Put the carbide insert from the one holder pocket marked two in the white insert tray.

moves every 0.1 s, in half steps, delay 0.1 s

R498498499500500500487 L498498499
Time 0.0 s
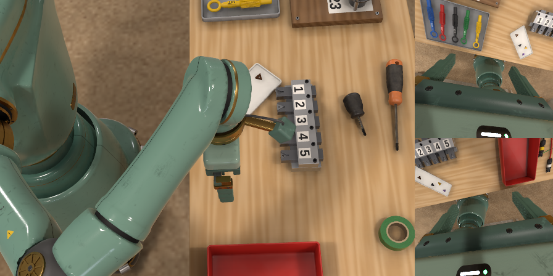C565 R488697329500600499502499400110e440661279 L491687443499600499501499400110e445649497

R502502508500494500500
R510508524498486499476
R519516540497474496500 L499500502
R526522553497464496488
R531530565497456496500
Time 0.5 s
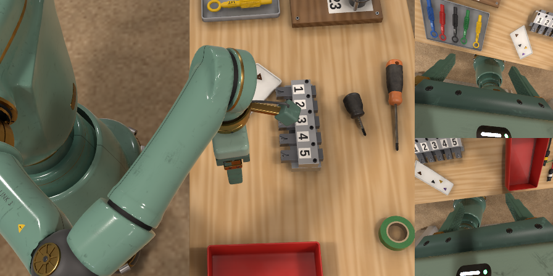C565 R491700335501600498516498401072e443662282 L491687443499600499501499400110e445649497

R535536574496450495487
R539546580497444494500
R540554585497440494487
R541560584495438493500
R543566585495436493487e546574570
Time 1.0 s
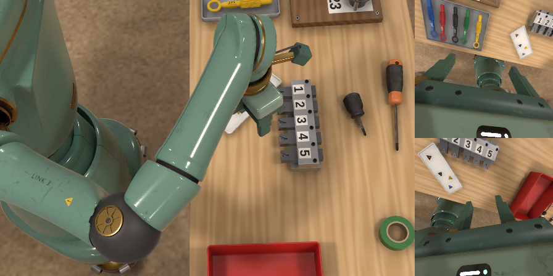C565 R501712355506600496560493420046e457670296 L491687443499600500501500400110e445649497

R540574581496436491500
R537580575498436492495
R531582565497438494500
R527584555495442493500
R520580543498450492500
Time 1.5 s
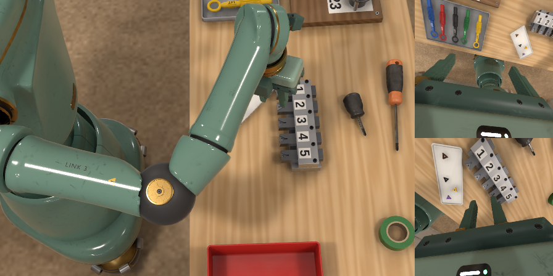C565 R511734376513599497595487471028e466694317 L491687443499600499501500400110e445649497

R515574531498454492500
R510564519498462495500
R508550511497470496500
R503530506499482497500
R499512502499492497500
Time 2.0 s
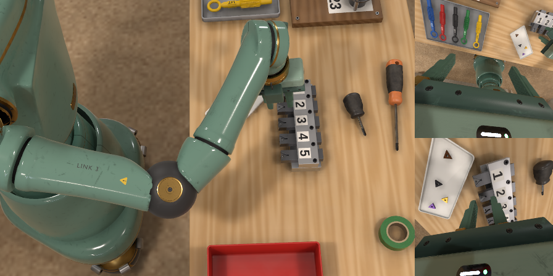C565 R514749381516599500599484502028e465706322 L491687443499600499501499400110e445649497

R498502499
hold
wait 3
R498496499
hold
hold
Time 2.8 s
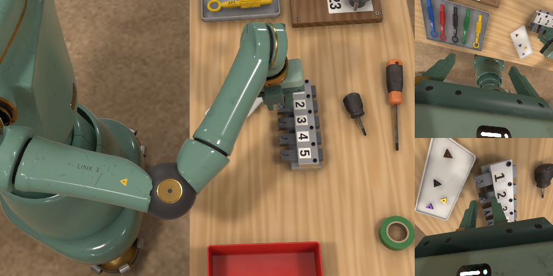C565 R514749381517599500598483502028e464707321 L491687443499600499501499400110e445649497

R498498499500500500496
R499500502
R498504504500500500496
R498508504
R498508504
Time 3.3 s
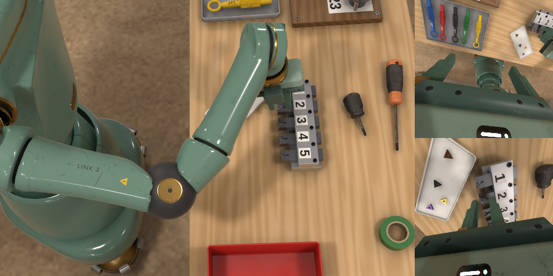C565 R514750381517599500599483502022e464707322 L491687443499600499501499400110e445649497

R498506504499498497500
R499506502
R500508500500500500500
R500508500
R498506499
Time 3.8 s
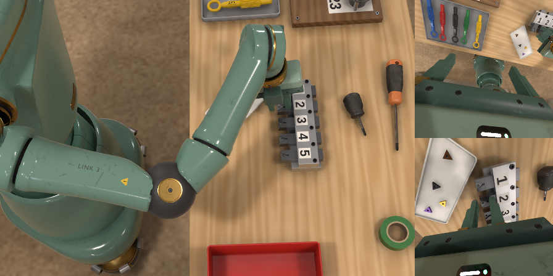C565 R514752382518598500598482503022e464708322 L491687443499600499501499400110e445649497

R498504499
R498504499
R500506500
R500498500
hold
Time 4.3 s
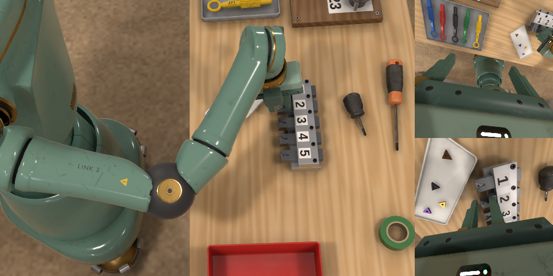C565 R514753382518598500598482503022e464709322 L491687443499600499501499400110e445649497

hold
hold
hold
hold
R498500499
R497500501500500500496
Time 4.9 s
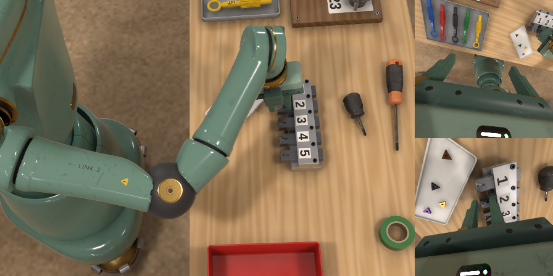C565 R514753382518598500598482503022e464709322 L491687443499600499501499400110e445649497

hold
R498500499500500500496
hold
R498502499500500500496
hold
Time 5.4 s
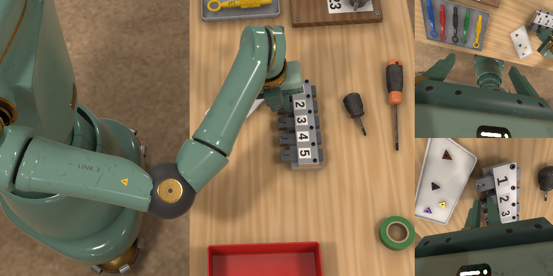C565 R514753382518598500598482503013e464709322 L491687443499600499501499400110e445649497

R498502499500500500496
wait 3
R497500501500500509500
R497500501499500518500
R497500501499500522500
R497500501501500519500
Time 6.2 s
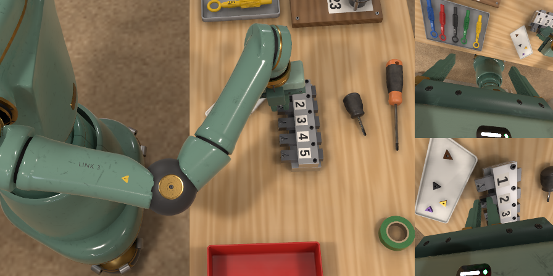C565 R514752382512599500599488503013e465707324 L491687443499600499501499400110e445649497

R497496501501500512500
R497492501
R497486501
R496478503
R488476514500508500500
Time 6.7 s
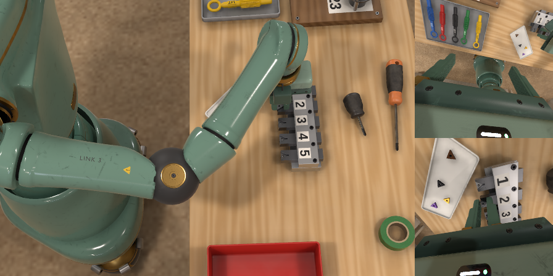C565 R514751382502600500600498503013e466705327 L491687443499600499501499400110e445649497

R479478527500516500500
R467490544500522500500
R460502553500526500500
R459522555499528502500
R463536551501528503500
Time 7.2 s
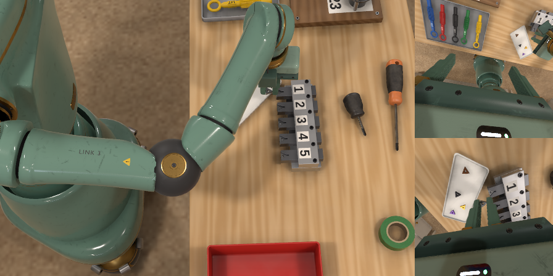C565 R508748390503600499599497488013e467702330 L491687443499600499501499400110e445649497

R474542536502526501500
R484540521501520498500
R491526509500512500500
hold
hold
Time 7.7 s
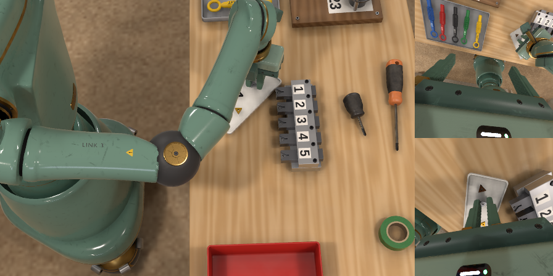C565 R501757398502600499595498468013e466706335 L491687443499600499501499400110e445649497

hold
R500500500
R500506500
R500508500
R498508499
R498506499
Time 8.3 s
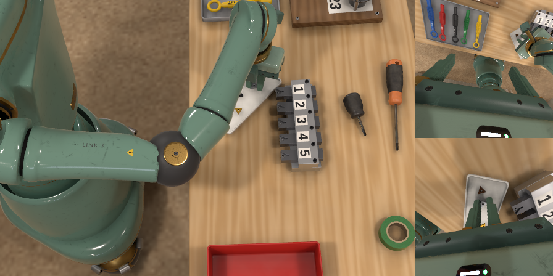C565 R502759398502600499595498468013e465707335 L491687443499600499501499400110e445649497

R498506499
R498498499
hold
hold
hold
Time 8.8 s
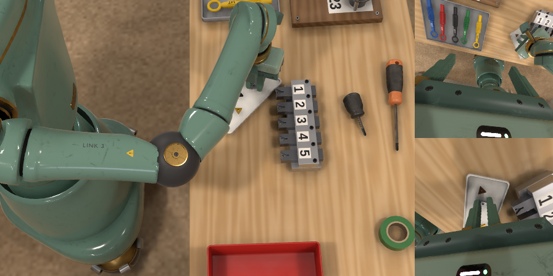C565 R501759398502600499595498468013e465707335 L491687443499600499501499400110e445649497

hold
hold
R500500500500500500510
R500500500500500500506
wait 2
R497496501
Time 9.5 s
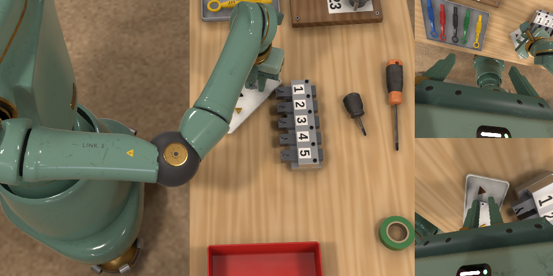C565 R502759398502600499595498468019e465707335 L491687443499600499501499400110e445649497

R497486501
R498470499501500498515
R500444500
R500424500500500500518
R500416500
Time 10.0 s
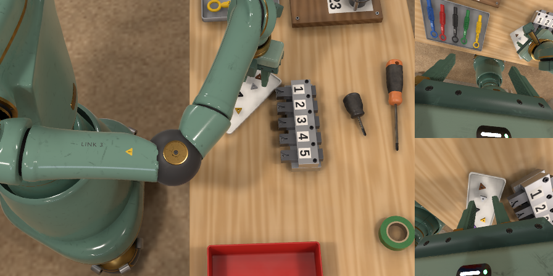C565 R502751398503600499595497468049e466704335 L491687443499600499501499400110e445649497

R498420499500500500507
R498434499
R498452499
R500476500
R500492500
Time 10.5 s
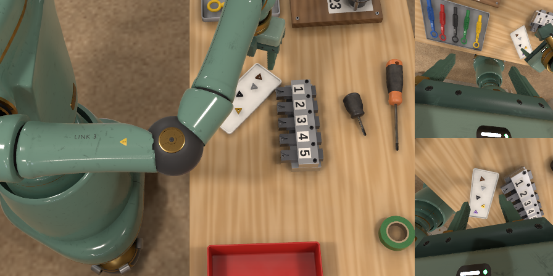C565 R502734398503600499595497468059e469690334 L491687443499600499501499400110e445649497

hold
hold
hold
hold
hold
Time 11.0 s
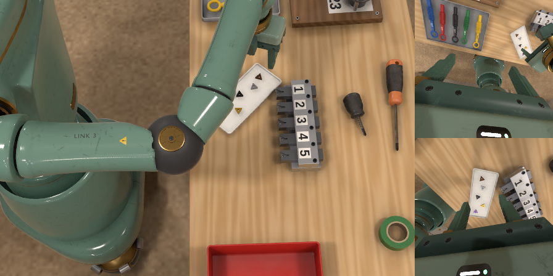C565 R502734398502600499595497468059e469690334 L491687443499600499501499400110e445649497

hold
hold
hold
